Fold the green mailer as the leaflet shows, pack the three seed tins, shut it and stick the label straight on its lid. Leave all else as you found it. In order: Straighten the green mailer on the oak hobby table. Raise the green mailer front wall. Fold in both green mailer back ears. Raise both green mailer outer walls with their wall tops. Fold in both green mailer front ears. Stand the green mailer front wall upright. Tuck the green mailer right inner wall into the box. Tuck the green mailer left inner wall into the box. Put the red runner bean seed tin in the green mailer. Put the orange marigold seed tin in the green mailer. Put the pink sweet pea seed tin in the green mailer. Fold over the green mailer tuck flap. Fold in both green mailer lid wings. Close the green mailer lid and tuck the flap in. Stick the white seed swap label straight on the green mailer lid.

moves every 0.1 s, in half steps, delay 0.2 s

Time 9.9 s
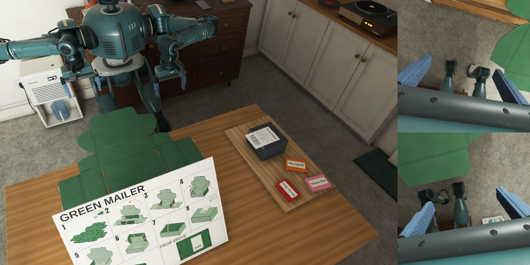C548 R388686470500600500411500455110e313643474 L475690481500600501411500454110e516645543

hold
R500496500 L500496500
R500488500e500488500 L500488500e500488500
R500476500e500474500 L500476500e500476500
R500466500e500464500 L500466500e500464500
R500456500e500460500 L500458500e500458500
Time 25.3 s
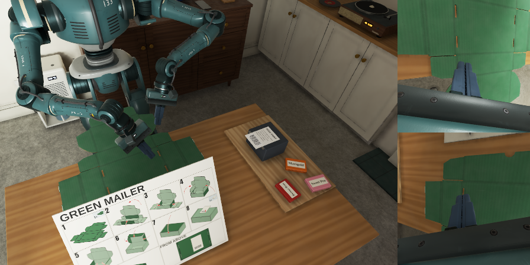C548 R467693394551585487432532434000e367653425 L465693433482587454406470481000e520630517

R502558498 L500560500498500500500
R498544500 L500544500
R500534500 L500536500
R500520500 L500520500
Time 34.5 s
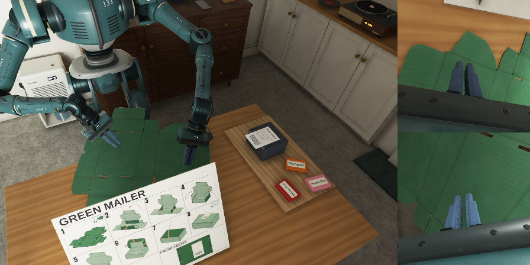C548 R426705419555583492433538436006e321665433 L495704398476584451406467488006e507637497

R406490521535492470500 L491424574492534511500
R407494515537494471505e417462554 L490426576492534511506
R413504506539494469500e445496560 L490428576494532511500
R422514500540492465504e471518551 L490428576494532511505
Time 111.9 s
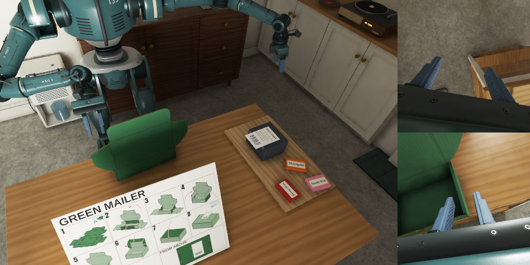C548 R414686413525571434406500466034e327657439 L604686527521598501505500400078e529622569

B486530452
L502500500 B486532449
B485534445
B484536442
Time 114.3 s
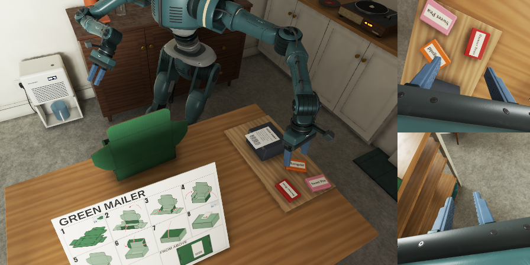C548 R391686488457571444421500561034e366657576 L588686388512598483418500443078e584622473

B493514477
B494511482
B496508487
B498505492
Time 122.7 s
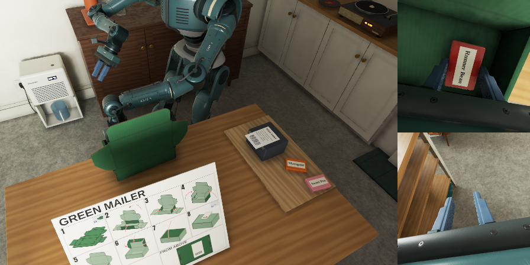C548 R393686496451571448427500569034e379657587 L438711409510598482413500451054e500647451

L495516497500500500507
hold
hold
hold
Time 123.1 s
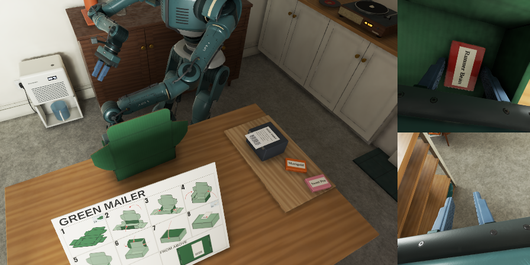C548 R393686496451571448427500569034e379657587 L437717408511598482413501451061e495649454

hold
L504466503e517484485
L509432506e534474472
L513408505e539468471
L517404508500502500503e538468473
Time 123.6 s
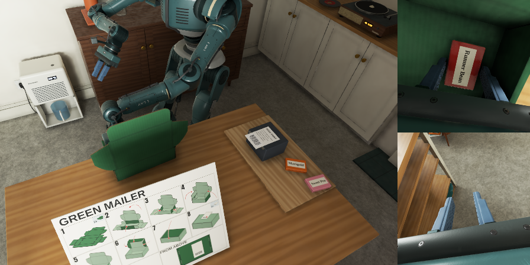C548 R393686495451571448427500569034e379657587 L437714409510598482413500451061e497648453

L530408512499506506500
L549422518500510512504
L568440525498514518500
L579454531497516522504
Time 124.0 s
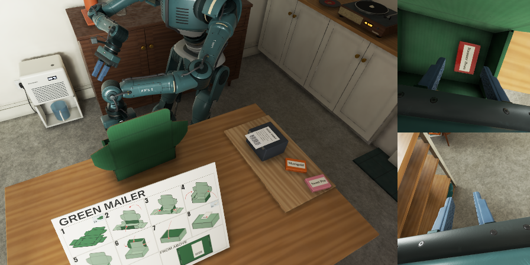C548 R393686496451571448427500569034e379657587 L441694411508598481412498453064e507641446

L585460534497518522500
L585460534499518522504
L583458534499518522500e634470516
L582458536497518522504
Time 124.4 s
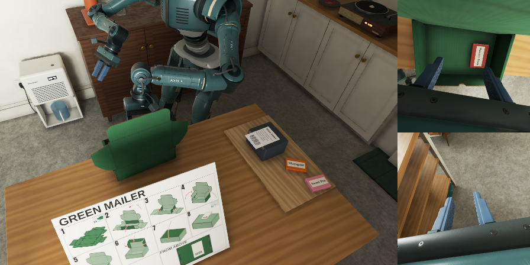C548 R393686496451571448427500569034e379657587 L457682417491597479408483464071e535641442

L584460536497518522500
L587462533498518520503
L590466527499516516500
L593472524499516514503
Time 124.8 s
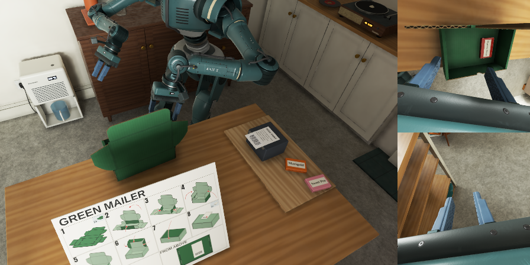C548 R393686496451571448427500569034e379657587 L475673425472594480408468476079e564633448

L596480518498516510500
L600486513499514506503
L603496505500514502500
L604504499498512500503e543446587
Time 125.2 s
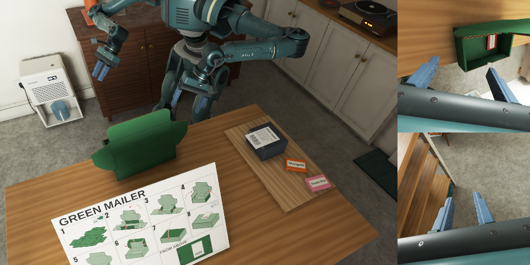C548 R393686496451571448427500569034e379657587 L495667430460590483410458488085e588615465

L604512491497510495500
L605520485498510491500
L602526481497508487500
L601530476497506485504
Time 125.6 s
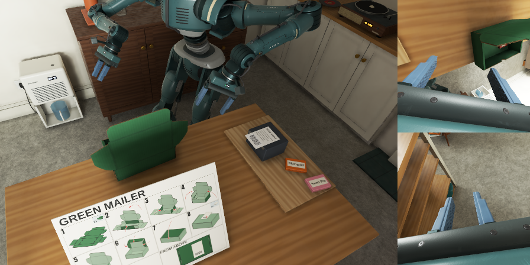C548 R393686496451571448427500569034e379657587 L518667430458590485410457496091e598602484

L599534474497506485500
L600536472497506483500
L598536469497506483500
L598534469495506483503
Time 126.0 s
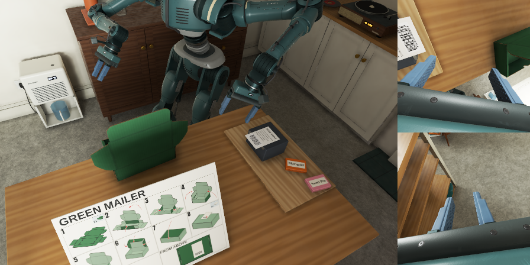C548 R393686496451571448427500569034e379657587 L540673425466593485406466502095e601599491

L598534469495506483500
L600534470497504483500
L598534471497504483500
L598532471495504483504
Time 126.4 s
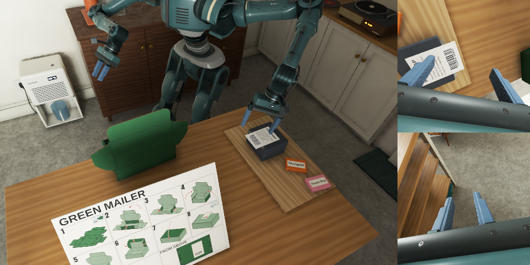C548 R393686496451571448427500569034e379657587 L561681418477596483403477507098e601599492

L598532469495506483500
L598532469497506483500
L598530469497504485500
L592528470495504485500
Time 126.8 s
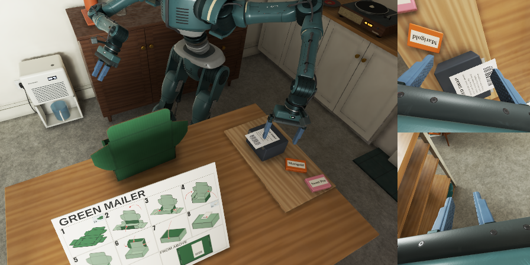C548 R393686496451571448427500569034e379657587 L583688412488598482401490512102e600602489

L557516481
L520506494
L502500500500500498500
hold
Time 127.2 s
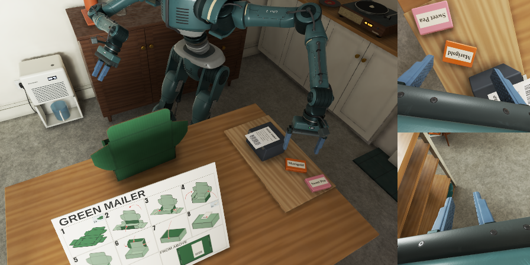C548 R393686496451571448427500569034e379657587 L601694406496598480401499515102e599606484

L498500500
hold
hold
L503536496500502500497
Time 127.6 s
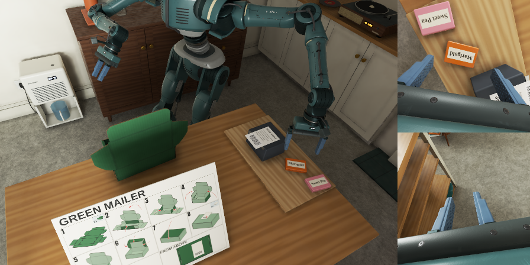C548 R393686496451571448427500569034e379657587 L601694406497598480401500515102e599606484

L507570495500502500497
L506574493500502500500
L504560493
L501552494
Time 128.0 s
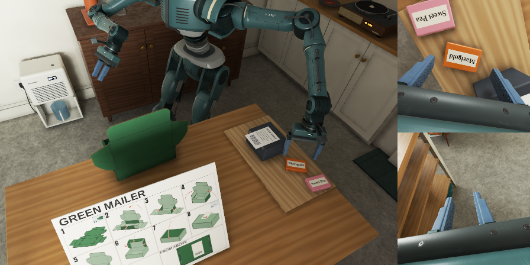C548 R393686495451571448427500569034e379657587 L602703406497598480401500516099e598609481

L499548494
L499530496
hold
hold
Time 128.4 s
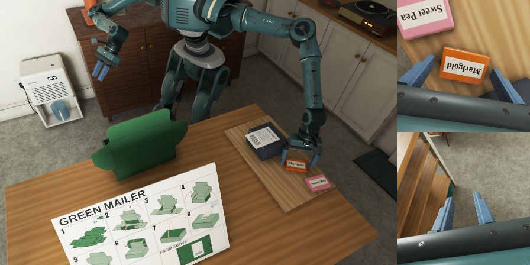C548 R393686496451571448427500569034e379657587 L602714404497598480401500516099e595614475

L500498500500500500473
L500500500
hold
hold
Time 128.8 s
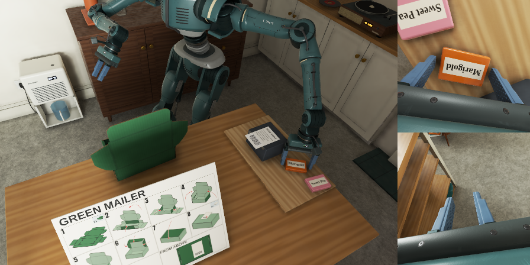C548 R393686496451571448427500569034e379657587 L602714404497598480401500516090e595615474

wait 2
L500500500500500500493
L500500500498500500504
hold
L500500500500500500500
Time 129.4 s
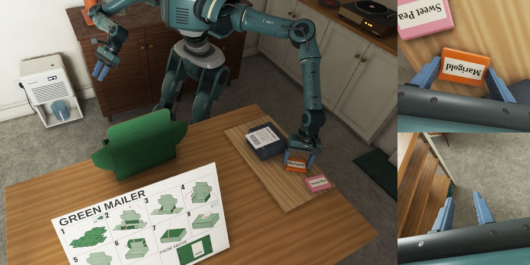C548 R393686496451571448427500569034e379657587 L602714404497598480401500516079e595615474

hold
hold
hold
L500456500
L500410502
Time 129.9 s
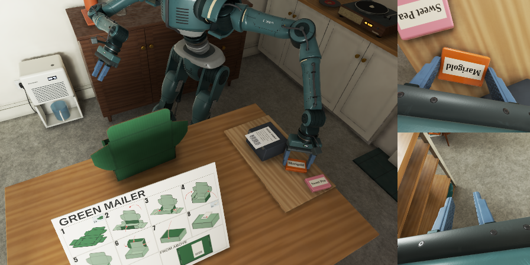C548 R393686496451571448427500569034e379657587 L602714404497598480401500516079e595615474

L492390507
L476400505500502500500e518470543
L445430511502504500500
L415458517500506500500
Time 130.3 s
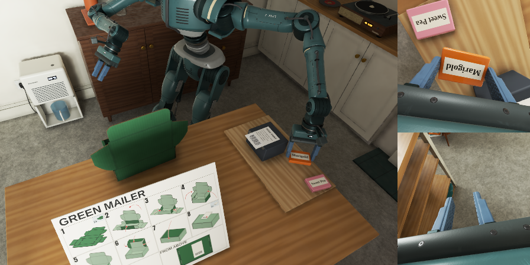C548 R393686496451571448427500569034e379657587 L601699405497598479401500516079e598609481

L398478519500506500500
L394488521500506502500
L394494521500506502500
L394494521500506500500
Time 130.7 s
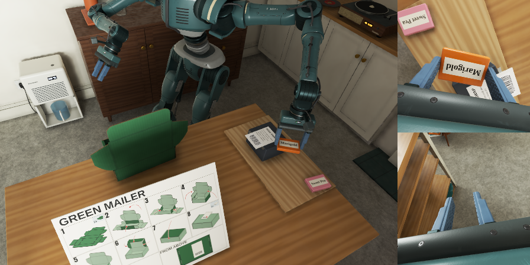C548 R393686496451571448427500569034e379657587 L585688408497598480402501520079e600603486

L392492520502506500500
L393492523502508502500
L393492523500508502500
L394492521500506500500
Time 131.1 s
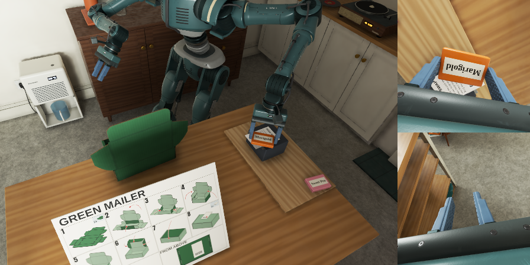C548 R393686496451571448427500569034e379657587 L562686412496598480403501524079e598602483

L394492521500506500500
L395492523500506500500
L395492525500508500500
L396494527500512502500
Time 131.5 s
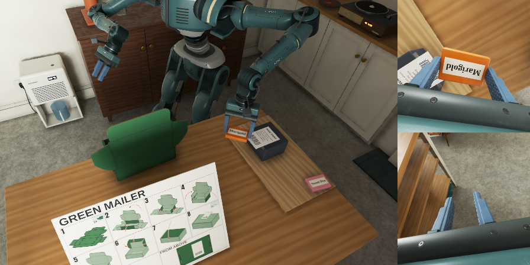C548 R393686496451571449427500569034e379657587 L539685417494598480404500530079e595606476

L397496532500516502500
L396496538500518500500
L397496542500520500500
L399498544502522500500
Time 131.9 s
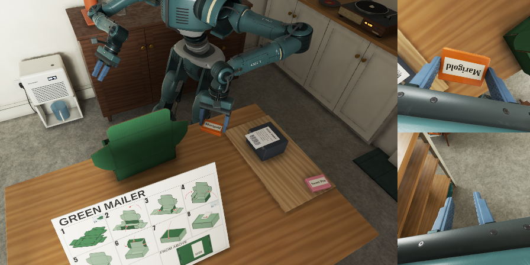C548 R393686496451571448427500569034e379657587 L516683424492598481407500538079e588616465

L402500547502526500500e431546451
L402500547500528502500e425542456
L399500542500528502500
L402508531500530500500
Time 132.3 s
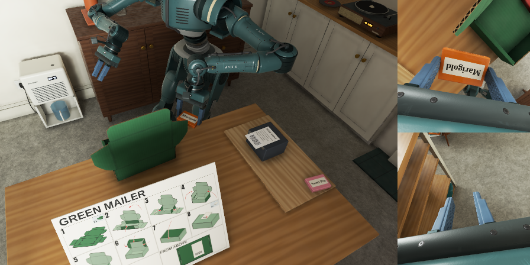C548 R393686496451571449427500569034e379657587 L494683433490598483415500553079e574628453

L412518490500536500500
L425528450500542500500
L440534424500542502500
L454532419500538502500
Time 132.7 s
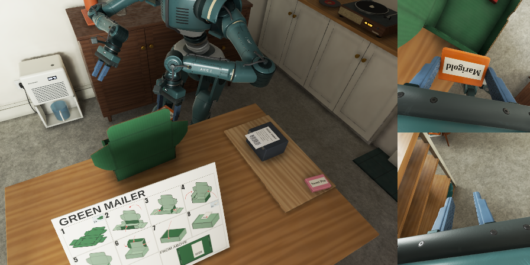C548 R393686496451571448427500569034e379657587 L474685438486598486430500571079e556637446

L475520446500522502500
L492508478498508500500
L503500496
hold
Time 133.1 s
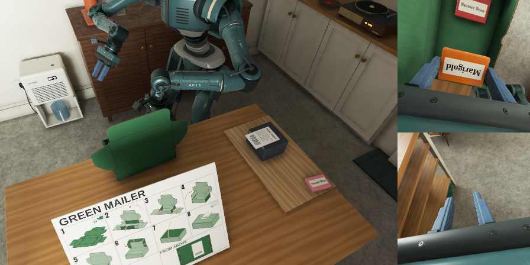C548 R393686495451571449427500569034e379657587 L463691424482598491450499587079e547641444

L502506498
L501536496
L499568496
L501584496
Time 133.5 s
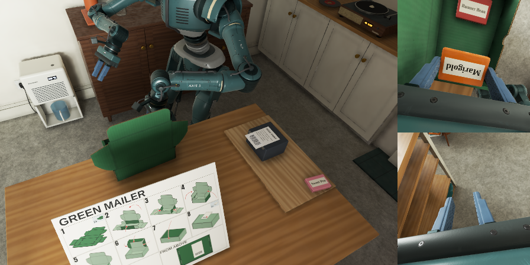C548 R393686496451571448427500569034e379657587 L463692423482598490451500587079e547641444

L500578498e497518505
L500560500e497516505
L500542500e497516505
L500534500e497512504
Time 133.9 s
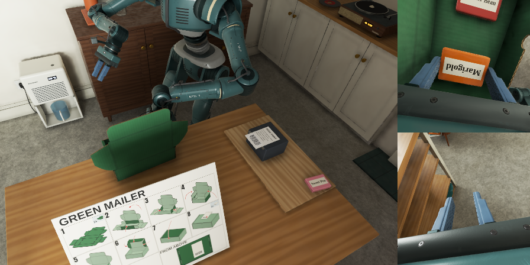C548 R393686496451571448427500569034e379657587 L463708423482598490451500587079e546646445

L500530500500500500510
L500518500500500500507
hold
hold
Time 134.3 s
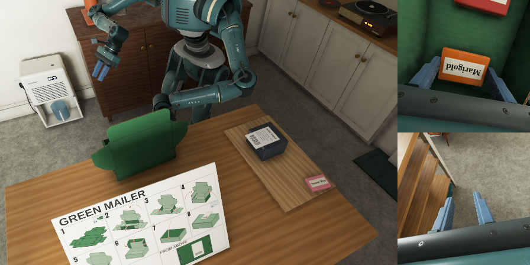C548 R393686496451571448427500569034e379657587 L463716423482598490451500587084e545649446

hold
hold
L500464500
L500426500
L502402500500498500500
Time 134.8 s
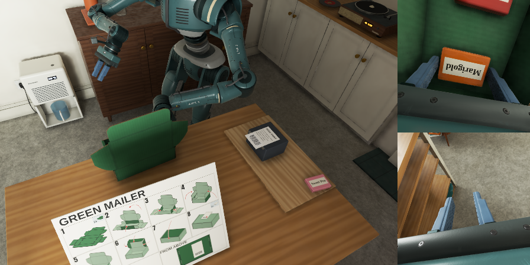C548 R393686496451571448427500569034e379657587 L464716423482598490451500587086e545649446

L507400504500494500503
L534414513494476499500
L564438526488454498506
L586460536484440497500
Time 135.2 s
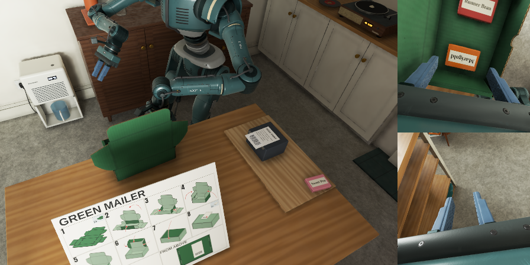C548 R393686496451571448427500569034e379657587 L465695423482598488447501585089e547643445

L598476539484434497500
L606484532484438497500
L610488523486444497504
L611494507490454498500
